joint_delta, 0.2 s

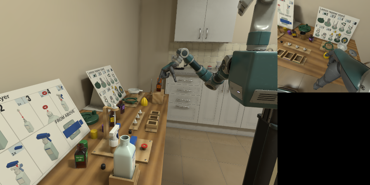R joints -5 61 36 122 80 -94 33, 403 -346 204, -6 38 -92, 98 -13 -12, 72, tips 15 -12 123, 15 106 124, 6 44 74, -10 40 66, -21 39 60. Torso joints 649. Base. Camera 415 759 420, 16 -95 -27, -98 -17 3

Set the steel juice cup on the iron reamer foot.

R596480370497468513540499t500500500i500500500m500500501r500500500l501499500
